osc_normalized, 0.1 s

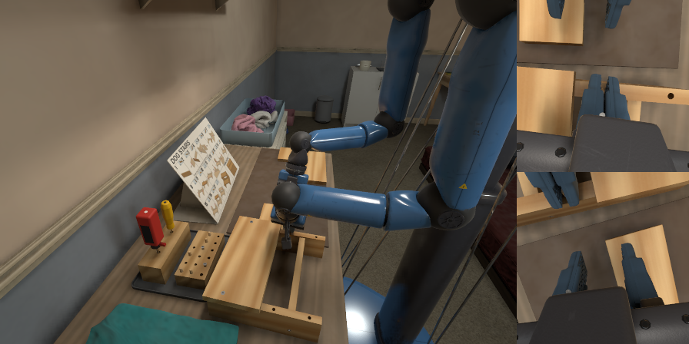R 361 -12 113, 11 38 -92, 99 -11 8, 40. L 344 70 105, -4 -49 -87, -99 13 -3, 6. Base. Camera 325 693 681, 16 -84 -52, -98 -19 0

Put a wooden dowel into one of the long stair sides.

[0.000, 0.000, 0.000, 0.000, 0.000, 0.000, 0.16, 0.000, 0.000, 0.000, 0.000, 0.000, 0.000, 0.60, 0.000, 0.000, 0.000]
